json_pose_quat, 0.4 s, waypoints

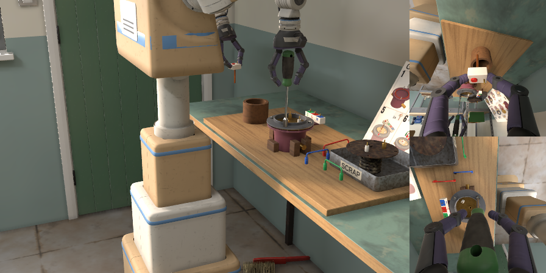R 301 -165 249, 0 -1 -100, -100 9 0, 40, tips 0 -29 146, 0 28 146. L 331 271 218, 13 -47 -88, 97 26 0, 31, tips 0 24 146, 0 -23 146. Base. Camera -442 -1405 591, 34 88 -34, 93 -37 -1
{"right": {"position": [0.301, -0.165, 0.249], "rotation": [0.003, 0.675, -0.738, 0.002], "gripper": 0.040, "thumb": [0.000, -0.029, 0.146], "index": [0.000, 0.028, 0.146]}, "left": {"position": [0.331, 0.271, 0.218], "rotation": [0.198, 0.590, 0.768, -0.151], "gripper": 0.031, "thumb": [0.000, 0.024, 0.146], "index": [0.000, -0.023, 0.146]}, "base": [0.000, 0.000, 0.000]}

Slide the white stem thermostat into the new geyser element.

{"right": {"position": [0.301, -0.164, 0.250], "rotation": [0.002, 0.941, -0.339, -0.001], "thumb": [0.000, -0.028, 0.146]}, "left": {"rotation": [0.197, 0.588, 0.770, -0.149], "gripper": 0.016, "thumb": [0.000, 0.013, 0.142], "index": [0.000, -0.007, 0.141]}, "base": [0.000, -0.001, 0.000]}
